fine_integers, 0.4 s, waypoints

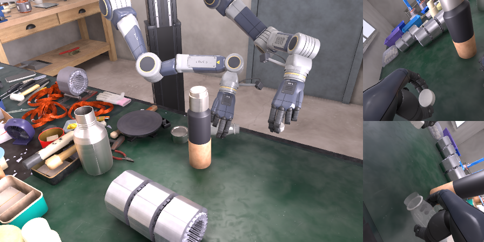R 509 76 36, -10 -22 -97, 92 -39 0, 31, tips 16 24 124, 23 69 125, 6 71 125, -10 41 58, -22 41 53. L 661 200 135, 0 0 -100, -70 71 0, 35, tips 16 -21 125, 24 -71 125, 6 -70 125, -10 -40 63, -22 -40 58. Camera 1317 -234 646, -82 17 -55, 24 97 -5
50900,7570,3564,24962,16487,-3099,3081,1637,2426,12368,2277,6910,12450,574,7104,12499,-967,4114,5819,-2159,4098,5328,66075,19998,13479,-11943,29007,3,3480,1563,-2080,12466,2384,-7090,12531,643,-7031,12531,-953,-4034,6313,-2155,-3968,5757

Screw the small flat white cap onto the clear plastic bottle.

52974,9721,6392,26379,16637,720,1581,1640,5229,11462,2150,5483,12073,574,5626,12001,-1067,4248,5604,-2151,4174,5116,66073,20004,13473,-11943,29008,3,1977,1579,-2337,12428,2348,-6881,12489,650,-6909,12479,-957,-4033,6314,-2136,-3969,5771
